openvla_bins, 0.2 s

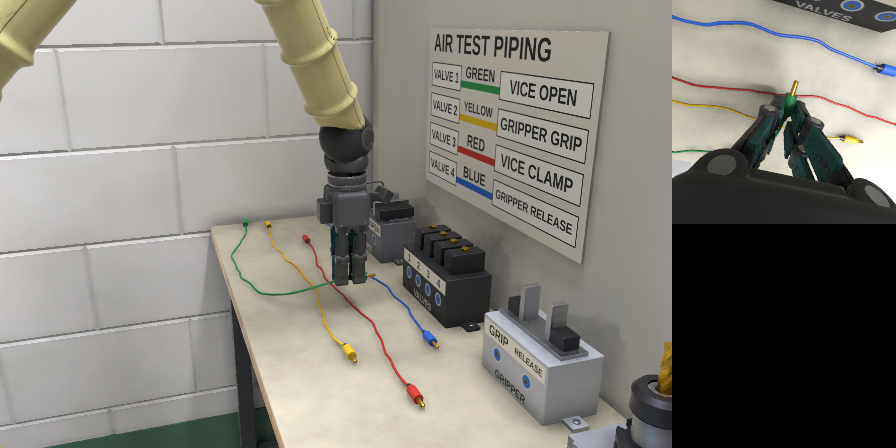R 21 81 1039, 2 95 31, 22 29 -93, 12. Base. Camera 479, -1 -95 -32

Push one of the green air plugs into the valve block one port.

137 126 142 127 119 126 1 128 128 128
